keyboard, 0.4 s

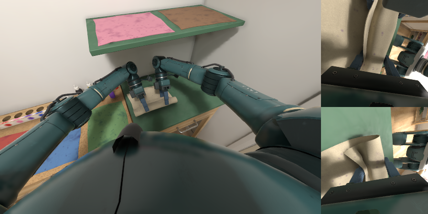R 24 475 381, 14 78 -60, 31 -61 -73, 54. L -80 474 337, 34 78 -53, 30 -62 -72, 54. Base. Head -13 54. Camera 1310, 0 81 59, 100 0 0

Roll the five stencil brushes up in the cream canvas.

R> x4 L> x4
